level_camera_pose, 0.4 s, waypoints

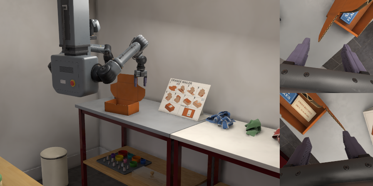R 0 551 2740, -5 100 3, 92 3 40, 72. L -264 557 2947, 6 99 -9, -22 -8 -97, 72. Base. Camera 790, 0 22 98, 100 0 0
R500638935495600503592503540072 L434639987506599491478492403072 B500500500

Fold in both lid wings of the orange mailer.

R504638943496600503563500578072 L440638985504600497452499413072
